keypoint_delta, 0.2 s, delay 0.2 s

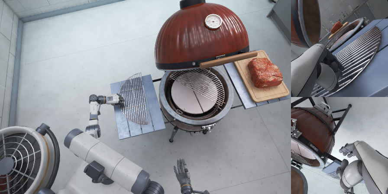R 153 1171 73, -7 -9 99, -2 100 9, 41, tips 21 44 80, 21 100 125, 4 99 125, -13 101 122, -38 122 87. L -263 1242 492, 50 86 7, -86 51 -11, 0, tips 21 -44 80, 18 -48 125, 6 -44 74, -10 -40 66, -22 -38 60. Camera 2108, -7 91 40, 100 7 0

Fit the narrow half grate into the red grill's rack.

R500500500500505500500496500t500500500i500500500m500500500r500499500l500500500 L499508501501501500501501500t500500500i500500500m500500500r500500500l500500501
